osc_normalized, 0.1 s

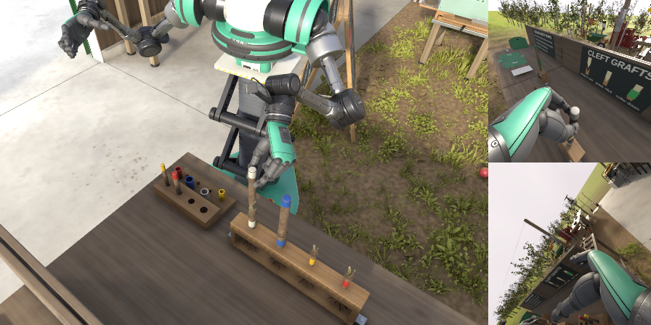R 490 -270 424, 35 94 4, 93 -34 -10, 96, tips 15 -12 123, 21 106 124, 4 106 125, -13 107 122, -28 104 102. L 629 320 293, 51 -33 -80, -53 -85 1, 6, tips 16 -31 124, 16 -58 125, 7 -45 63, -10 -43 56, -22 -41 51. Base. Camera 1144 567 953, -61 -32 -73, -47 88 0

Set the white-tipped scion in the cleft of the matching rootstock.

[0.000, 0.000, 0.000, 0.000, 0.000, 0.000, -1.00, 0.000, 0.000, 0.000, 0.000, 0.000, 0.000, 0.000, 0.000, 0.000, 0.000, 0.000, 0.000, 0.000, 0.000, 0.000, -0.008, 0.002, -0.031, -0.013, -0.005, -0.012, 1.00, 0.000, 0.000, 0.000, 0.000, 0.000, 0.000, 0.000, 0.000, 0.000, 0.000, 0.000, 0.000, 0.000, 0.000, 0.000, 0.000, 0.000, 0.000]
